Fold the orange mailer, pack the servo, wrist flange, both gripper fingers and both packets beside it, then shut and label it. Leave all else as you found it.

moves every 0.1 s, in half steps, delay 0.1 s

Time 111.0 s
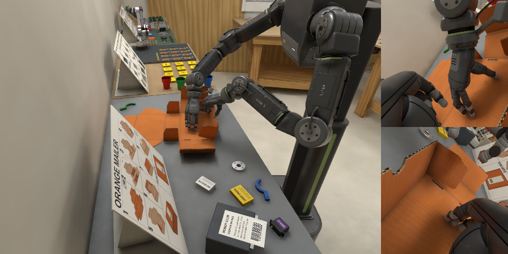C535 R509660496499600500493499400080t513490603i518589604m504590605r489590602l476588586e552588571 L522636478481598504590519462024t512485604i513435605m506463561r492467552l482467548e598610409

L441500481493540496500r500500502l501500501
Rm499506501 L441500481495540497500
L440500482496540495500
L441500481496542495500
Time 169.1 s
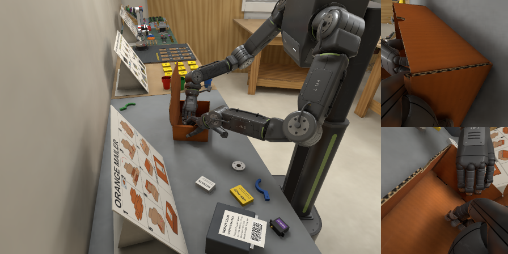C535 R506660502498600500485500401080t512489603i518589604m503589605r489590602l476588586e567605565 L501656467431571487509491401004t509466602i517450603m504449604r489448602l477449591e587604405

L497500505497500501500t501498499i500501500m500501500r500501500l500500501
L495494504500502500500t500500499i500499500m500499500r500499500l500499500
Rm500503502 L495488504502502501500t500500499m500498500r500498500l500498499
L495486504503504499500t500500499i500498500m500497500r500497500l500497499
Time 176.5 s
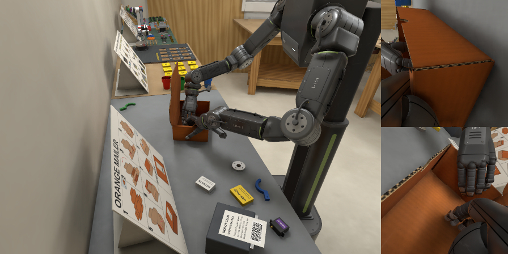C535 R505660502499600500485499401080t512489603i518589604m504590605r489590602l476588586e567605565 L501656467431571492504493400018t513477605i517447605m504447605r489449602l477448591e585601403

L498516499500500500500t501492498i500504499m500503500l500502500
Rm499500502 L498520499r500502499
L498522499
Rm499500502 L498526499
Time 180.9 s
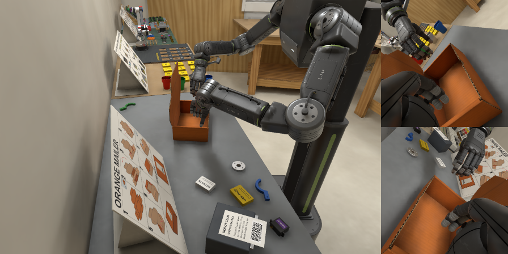C535 R516631523498600495478495403060t513503606i518574605m504577605r489578602l477577591e576596595 L514631458487599505509506401047t513490605i518431605m503431605r490430602l477428592e580587391

R519492535t500501500i500496500m500498500r500496500l500498500
Rt501513500i500490500m500494500
Rt500501500i500499500m500499500
Rt500511499i500497500m500497500 L503500499
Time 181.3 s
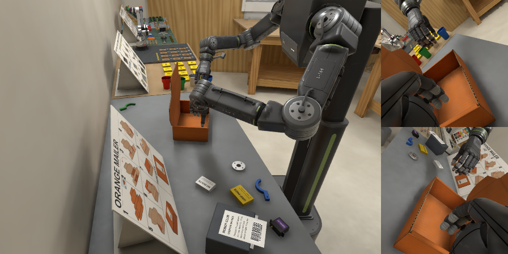C535 R520629532497600492476491403049t513508605i518567605m504571605r489572602l477573592e583593603 L515629457499600509511509401049t513492605i518430605m503430605r490429602l477427592e578586392

Rt500496500i500505500m500501500
hold
R504498500 L504498500
L507498500
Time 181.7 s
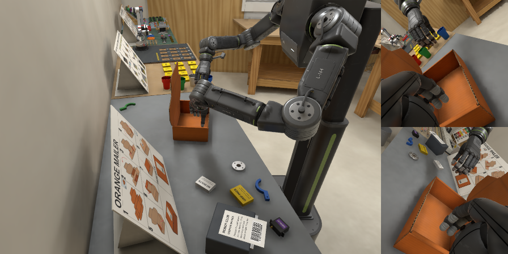C535 R520629532498600492476492403047t513510605i518569605m504570605r489571602l477573592e583593603 L515629457499600509511509401050t513492605i518430605m503430605r490429602l477427592e578586392

hold
hold
R502500501
hold
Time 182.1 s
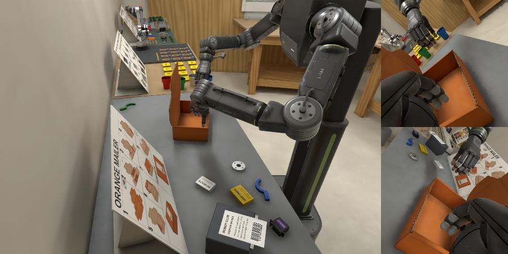C535 R521629532498600492476492403050t513508605i518570605m504571605r489571602l477573592e583593603 L516629457499600509511509401050t513492605i518430605m503430605r490429602l477427592e579586391

hold
R480482532502506504500r500499500l500499500 L510460495t500501500i500499500m500499500r500499500l500499500
R460466565506512506500t500504500i500497500m500498500r500498500l500498500 L520418491i500498500m500498500r500498500
R444454588506514509500t500501500i500499500 L525390485t500501500l500499500
R441452593508516510500t500503500i500498500r500498500l500499500 L527386486t500502500i500498500m500498500r500498500l500499500e500438462
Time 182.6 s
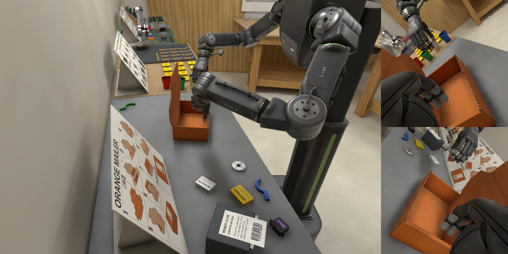C535 R515624541495600494471493405046t513510605i518569605m504569605r489570602l477571592e583589607 L518618456498600508511509401052t513493605i518428605m503428605r490428602l477426592e580582388

R440450595510516511500t500510499i500494500m500497500 L528386484e500432462
R438450594510516511500t500500499i500499500m500499500l500499500 L528386484t500502500e499424464
R438450594510516511500t500498500 L527384483i500499500m500499500r500499500l500499500e503430469
R439450592508518510500t500497500i500502500m500499500r500499500l500499500 L525392485e501430475
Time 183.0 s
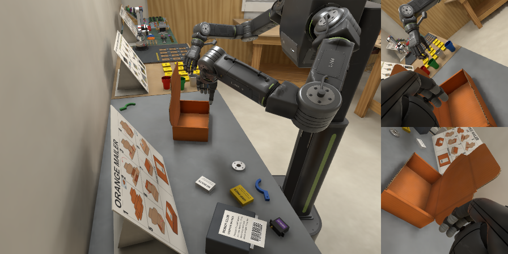C535 R504617556489599500463496407040t513514604i518566606m504568605r489569602l477570592e582584610 L522600453498600508511508401055t513494605i518427605m503427605r490427602l476425592e580572382

R441450593508518510500m500499500l500499500 L518424490e500450484
R441452593510518511500m499500500r500498500l500498500 L510462495
R438452594510516511500i500499500m500499500l500499500
R438452591510516511500m500499500r500498500l500499500
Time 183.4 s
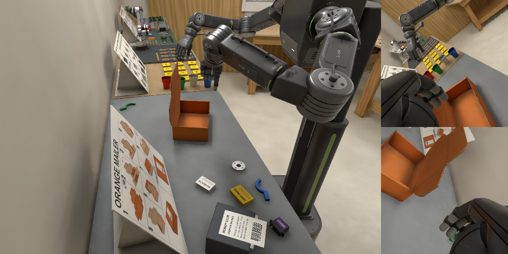C535 R493608573484598506453498412042t513512604i518567606m503567605r489567603l477568592e579579612 L525588452498600508511508401056t513495605i518427605m503426605r490426602l476424592e581562379

R440450590510516511500t500505500i500497500e469466500
R440450590510518511500t500502500i500498500m500498500l500498500e468458502
R441450593509518512500t500505500i500497500r500499500
R439450592509518512500t499500500i500499500m500498500r500498500
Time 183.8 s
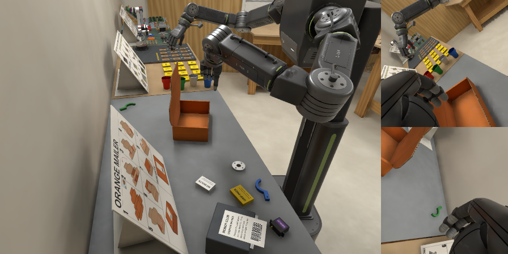C535 R481599590479597513444499417038t513515604i518565606m503565605r489566603l477567592e574573612 L524588452499600509511509401056t513495605i518427605m503426605r490426602l476424592e580562378

R439450592510516511500
R444454585510516511500t500499500 L503500499
R460468558
R483484527
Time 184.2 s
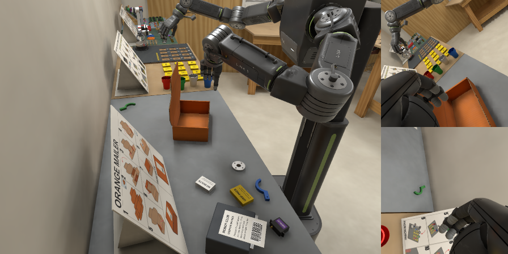C535 R471591607475595520437499423036t513515604i518564606m503564605r489564603l477566592e567567609 L524588452499600509511509401056t513495605i518427605m503426605r490426602l476424592e581562378

R497494505503502502500
R503498499
hold
hold
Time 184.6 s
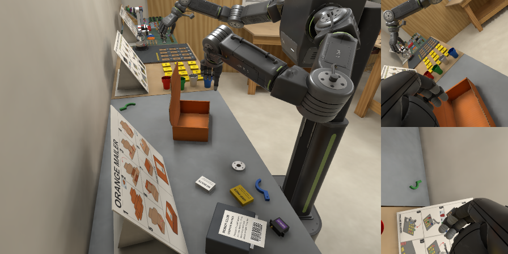C535 R469590609474594522435500424036t513515604i518564606m503564605r489564603l477566592e565565608 L525588452499600509511509401056t513495605i518427605m503426605r490426602l476424592e581562378

hold
L501498498
R502498497 L501498498
hold
R501498498
hold
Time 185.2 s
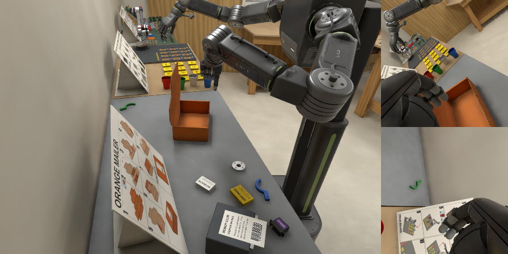C535 R469590608474594522435500424036t513515604i518564606m503564605r489564603l477566592e565565608 L524588451499600509511509401056t513495605i518427605m503426605r490426602l476424592e581562378

hold
hold
B500498503
B500493513
B500487526
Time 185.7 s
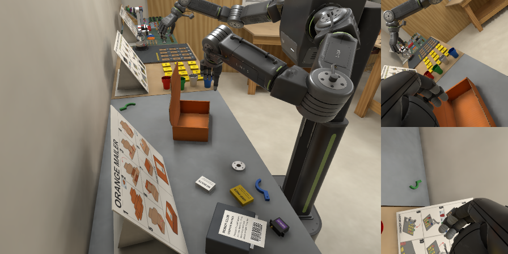C535 R468590608474594522436500423036t513515604i518564606m503564605r489564603l477566592e564565608 L524588451499600509511509401056t513495605i518427605m503426605r490426602l476424592e581562379

B500480539
B500473551
B500468561
B500464567
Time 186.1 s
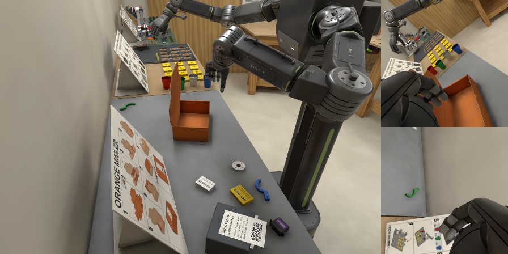C535 R457590597472594519445500417036t513515604i518564606m503564605r489564603l477566592e552565608 L530588448498600509522509403056t513495605i518427605m503426605r490426602l476424592e594562382

B501462572
B501461574
B501462573
B501464569
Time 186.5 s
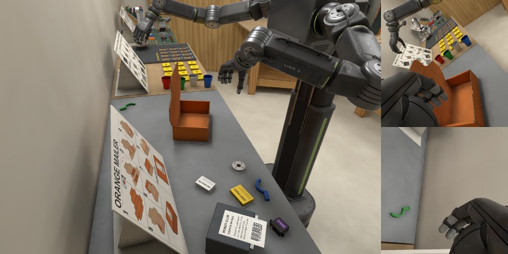C535 R439590575468594512464500407036t513515604i518564606m503564605r489564603l477566592e529565605 L542588444496600508542509410056t513495605i518427605m503426605r490426602l476424592e619562393

B501467563
B500471554
B500477544
B500484531
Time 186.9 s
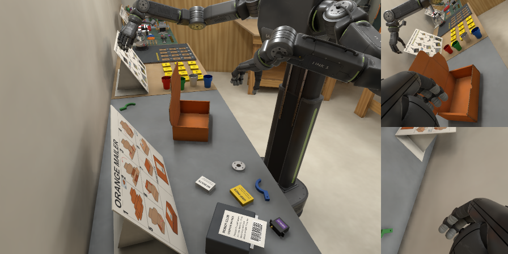C535 R426590552467594506482500402036t513515604i518564606m503564605r489564603l477566592e510565599 L553588443495600507559509419056t513495605i518427605m503426605r490426602l476424592e638562408

B500491517
hold
L504500498
hold
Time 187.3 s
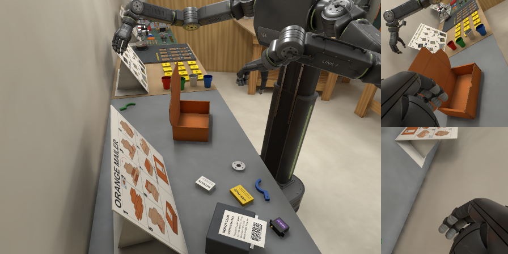C535 R423590543466594504488500401036t513515604i518564606m503564605r489564603l477566592e504565596 L556588443494600506563509423056t513495605i518427605m503426605r490426602l476424592e644562413

hold
hold
hold
R502504501 L502504501
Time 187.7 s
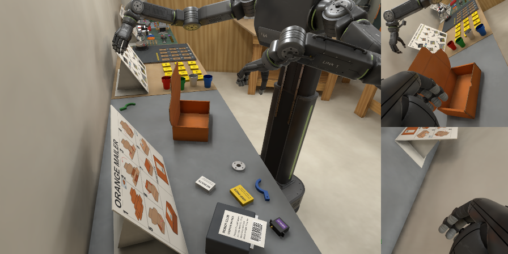C535 R424590543466594504488500401036t513515604i518564606m503564605r489564603l477566592e504565596 L556588443494600507563509423056t513495605i518427605m503426605r490426602l476424592e643562413

R503514499e499516495 L503516499e497518501
R504528500e498532496 L503530499e497534501
R504542500e498546496 L502544501e497546501
R502554501e499550497 L502554501e497552501
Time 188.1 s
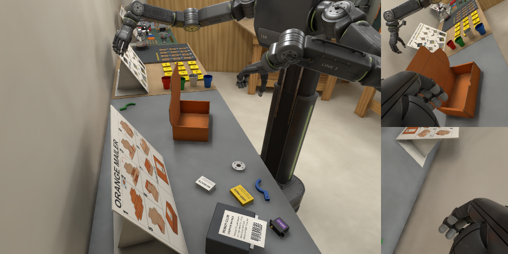C535 R424592543466594504488500401036t513515604i518564606m503564605r489564603l477566592e504568596 L556591443494600506563509423056t513495605i518427605m503426605r490426602l476424592e643565413

R502558501e500552496 L502558501e499554502
R502552501e499548497 L503552502e499550502
R504546500e499548497 L503546502e497548501
R503546502e498548496 L504546500e498548499
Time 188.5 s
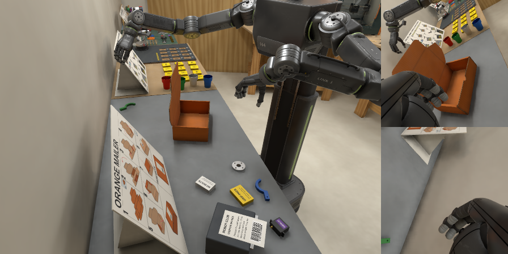C535 R424603543466594504488500401036t513515604i518564606m503564605r489564603l477566592e504577596 L556600443494600507563509423056t513495605i518427605m503426605r490426602l476424592e643574413

R502548501e499550495 L503548499e496552500
R502548501e499550495 L502550501e496552500
R503548499e499550495 L502550501e496552500
R503548499e499550497 L502550501e497550501
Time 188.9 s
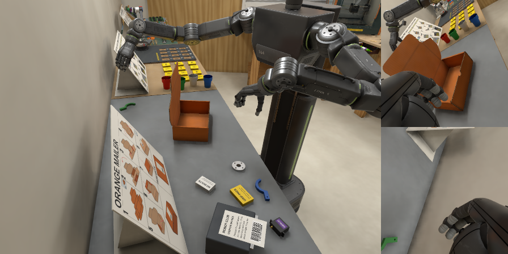C535 R424611544466594504488500401036t513515604i518564606m503564605r489564603l477566592e504586596 L556609443494600506563509423056t513495605i518427605m503426605r490426602l476424592e644583413

R502548501e498550496 L502548501e497550501
R503548502e498550496 L502548501e496552500
R503546502e499550497 L502548501e497552501
R503546499e499548497 L502548501e497550501
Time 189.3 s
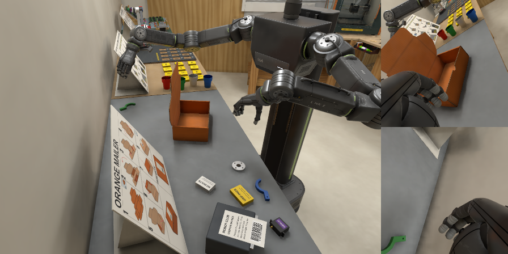C535 R424620544466594504488500401036t513515604i518564606m503564605r489564603l477566592e504595596 L556618443494600506563509423056t513495605i518427605m503426605r490426602l476424592e644592413

R502546501e498548496 L503546499e497550501
R502542501e498548496 L503542499e496550500
R502534501e498542496 L502534501e496546500
R503520499e498528496 L502520501e496530500
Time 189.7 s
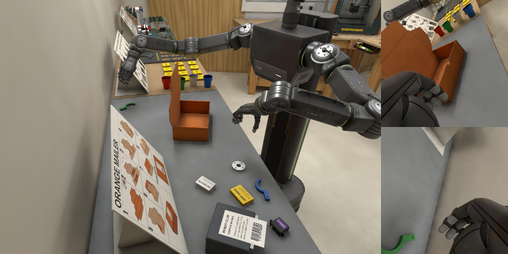C535 R424629544466594504488500401036t513515604i518564606m503564605r489564603l477566592e504603596 L556627443494600507563509423056t513495605i518427605m503426605r490426602l476424592e643601413

hold
hold
R503498502
hold
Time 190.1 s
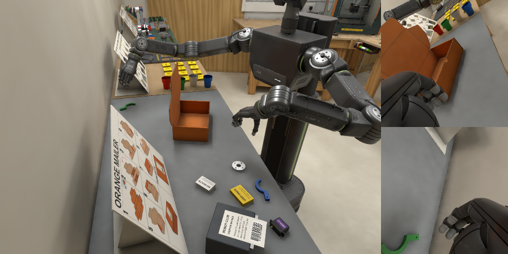C535 R424632543466594504488500401036t513515604i518564606m503564605r489564603l477566592e504607596 L556629443494600507563509423056t513495605i518427605m503426605r490426602l476424592e643604413

hold
hold
R504534505
R506570509
R508594510
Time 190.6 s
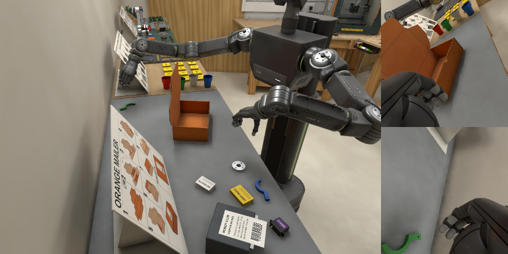C535 R424635544466594504488500401036t513515604i518564606m503564605r489564603l477566592e504607596 L556630443494600507563509423056t513495605i518427605m503426605r490426602l476424592e643604413

R508596510
R508590507
R505580503
R503564502
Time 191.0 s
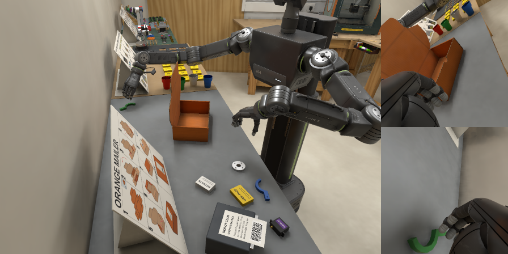C535 R425652545466594504488500401036t513515604i518564606m503564605r489564603l477566592e507614597 L556630443494600507563509423056t513495605i518427605m503426605r490426602l476424592e643604413

R503548499
R502528501
hold
hold
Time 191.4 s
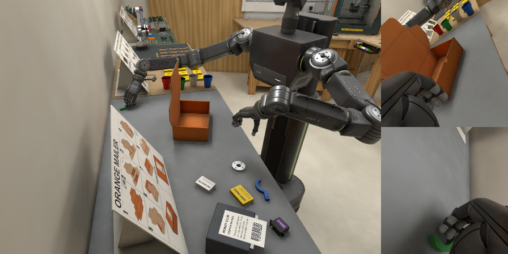C535 R425660545466594504488500401036t513515604i518564606m503564605r489564603l477566592e508618596 L556630443494600507563509423056t513495605i518427605m503426605r490426602l476424592e643604413

Rt500503500i500497500m500497500r500496500l500497500
Rt500505500i500494500m500495500r500494500l500495500
Rm500495500r500494500l500495500
Rt500504500i500494500m500495500r500494500l500495500
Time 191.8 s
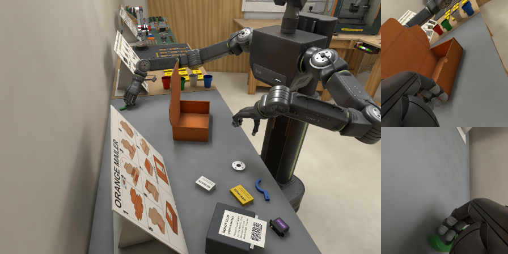C535 R425660545466594504488500401028t513519605i517559606m503559605r490559603l477562592e508618596 L556630443494600507563509423056t513495605i518427605m503426605r490426602l476424592e643604413

Rt500504500i500494500m500495500r500494500l500495500
Rt500504500i500494500m500495500r500494500l500495500
Rt500504500i500493500m500495500r500494500l500495500
Rt500504500i500493500m500495500r500494500l500495500
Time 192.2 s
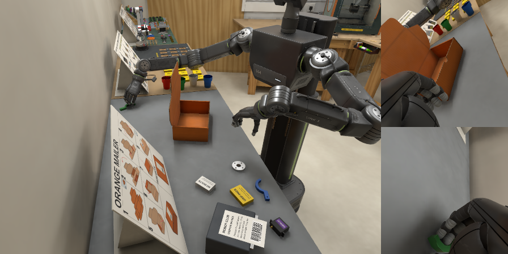C535 R425660545466594504488500401018t513523605i517554606m503554605r489552603l477557592e508618596 L556630443494600507563509423056t513495605i518427605m503426605r490426602l476424592e643604413

Rt500504500i500493500m500495500r500494499l500495500
Rt500505500i500493499m500495500r500494499l500495500
Rt500505500i500493499m500495500r500495500l500495500
Rt499500500i500496500l500495500
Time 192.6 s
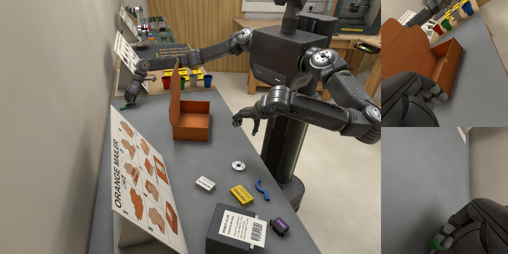C535 R425660545466594504488500401008t513527605i517546606m503548606r489545602l477550592e508618596 L556630443494600507563509423056t513495605i518427605m503426605r490426602l476424592e643604413

Rt500509497i500495498m500498499r500497500l500493500
Rt502517494i499491496m500497498
R502498501t503523491i499489495m500496497
R502482501
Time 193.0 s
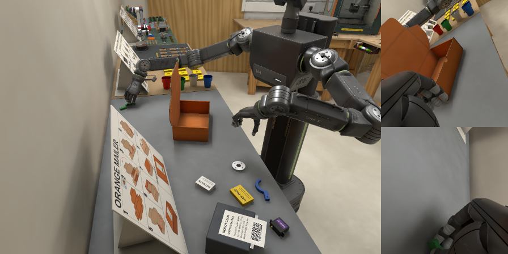C535 R425660545466594504488500401006t513528604i517545606m503548606r489541602l477543592e508618596 L556630443494600507563509423056t513495605i518427605m503426605r490426602l476424592e643604413

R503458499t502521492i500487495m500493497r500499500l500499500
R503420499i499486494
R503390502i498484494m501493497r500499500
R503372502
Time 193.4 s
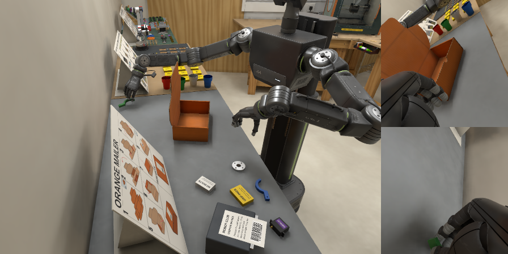C535 R425651545466594504488500401003t513531604i516547606m503547605r489540602l477542592e507616597 L556630443494600507563509423056t513495605i518427605m503426605r490426602l476424592e643604413

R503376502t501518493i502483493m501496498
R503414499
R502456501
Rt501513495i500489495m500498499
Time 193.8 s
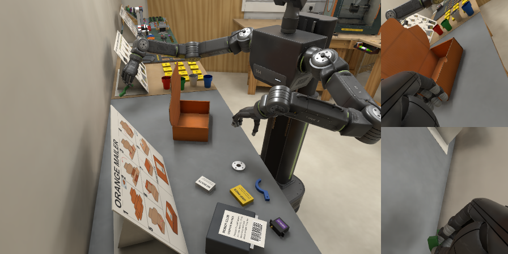C535 R425632545466594504488500401002t512530604i518545606m504545604r489540602l477542592e505608598 L556630443494600507563509423056t513495605i518427605m503426605r490426602l476424592e643604413

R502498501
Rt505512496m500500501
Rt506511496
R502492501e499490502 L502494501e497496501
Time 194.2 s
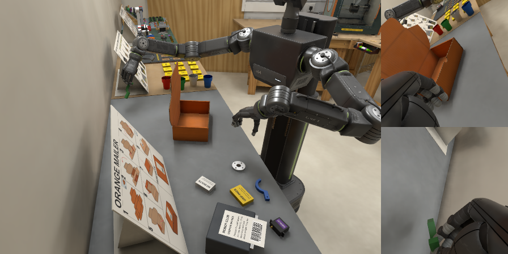C535 R425632545466594504488500401000t510532603i519545606m504544604r489540602l477542592e505608598 L556630443494600506563509423056t513495605i518427605m503426605r490426602l476424592e643604413

R502482501e499478502 L502482501e497484501
R502466501e498464499 L502468501e497470501
R504452500e499456497 L504454500e497458501
R504442500t506512496i498488495e498450496 L504444500e496450500
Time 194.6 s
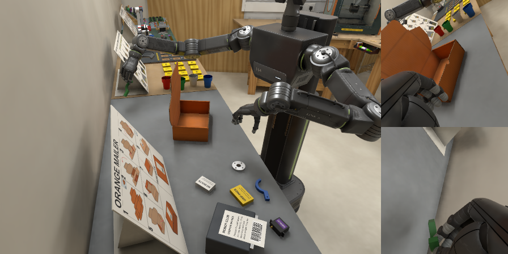C535 R425628545466594504488500401001t511532604i519545606m504544605r489540602l477542592e505605598 L556626443494600507563509423056t513495605i518427605m503426605r490426602l476424592e643602413

R503440499e498448496 L503442499e496450500
R502444501e498450496 L502446501e496452500
R502450501e499452495 L502450501e496454500
R502450501t507512496e499452497 L502450501e497452501
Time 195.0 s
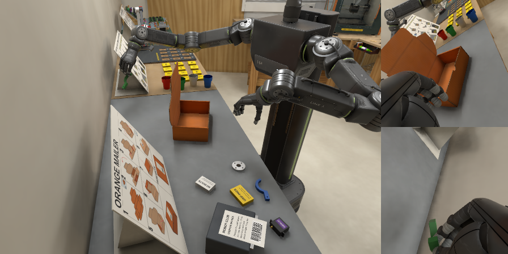C535 R425618545466594504488500401001t511531604i519545606m504544605r489540602l477542592e504595598 L556616443494600506563509423056t513495605i518427605m503426605r490426602l476424592e643593413

R502452501e499452497 L502452501e497454501
R502450501e499454497 L502452501e497454501
R504454500e500456496 L502454501e497456501
R503448499e500452496 L502448501e497452501
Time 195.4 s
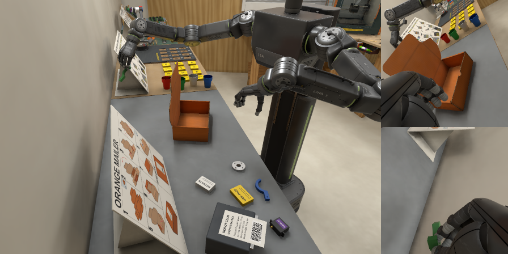C535 R425609545466594504488500401001t513531604i519546606m504544605r489540602l477542592e504587598 L556607443494600507563509423056t513495605i518427605m503426605r490426602l476424592e643584413

R503448499t506512496i497487495m500499499e499450497 L503448499e497450501
R502448501e499450497 L503450499e497452501
R503450502e499452497 L503452499e497454501
R503450502e499452497 L502450501e497452501
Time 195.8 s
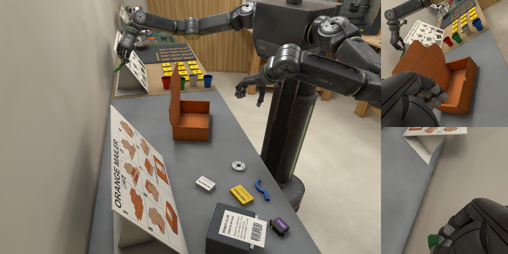C535 R425600545466594504488500401002t515530604i516546606m504543604r489540602l477542592e504578598 L556598443494600506563509423056t513495605i518427605m503426605r490426602l476424592e643575413

R502452501t502513495e499452497 L502452501e497452501
R502454501e499452497 L502454501e497454501
R503460499e499456497 L502462501e499456502
R504470500e502466497 L503472502e499466502
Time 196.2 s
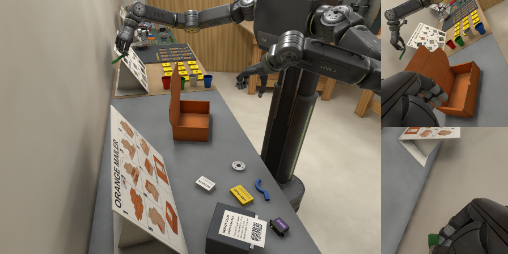C535 R425592545466594504488500401002t516530604i516546606m504543604r489540602l477542592e504569598 L556590443494600506563509423056t513495605i518427605m503426605r490426602l476424592e643566413

Rt501512496 Le499482502
hold
hold
Rt500513495
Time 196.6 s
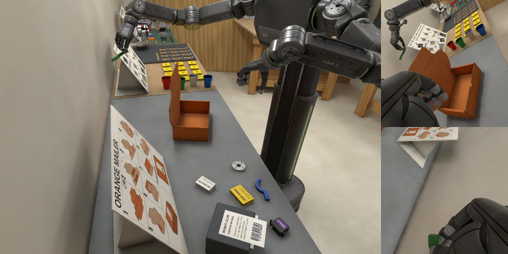C535 R425589545466594504488500401002t515530604i516546606m504543604r489540602l477542592e505565598 L556587443494600506563509423056t513495605i518427605m503426605r490426602l476424592e643562413

B500502497
B500507487
B501514474
Rt502512496 B502521462
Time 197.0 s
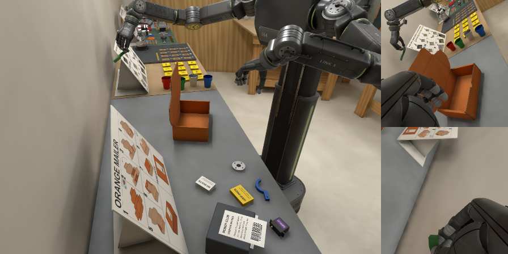C535 R426590549467594505485500401001t513531604i516546606m504543604r489540602l477542592e506565599 L554587444495600506561508421056t513495605i518427605m503426605r490426602l476424592e642562412

B503527451
L503500495 B503533441
B504537433
L503498499 B504539428
